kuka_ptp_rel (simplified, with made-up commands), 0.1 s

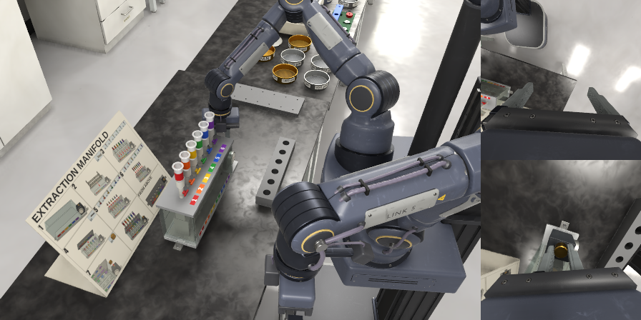R joints 38 53 42 100 -69 57 -58, 476 -259 107, 1 0 -100, -99 -14 -1, 26. L joints -9 -12 -32 95 -25 87 -23, 281 449 432, 0 0 -100, 0 100 0, 110. Torso joints 573. Base. Camera 334 807 1115, 5 -70 -71, -100 -8 0

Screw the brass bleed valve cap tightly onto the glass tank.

R: PTP_REL {A1 -0.78, A2 -0.54, A3 -1.21, A4 0.05, A5 0.88, A6 -0.80, A7 10.00}
R: GRIP(0.0)
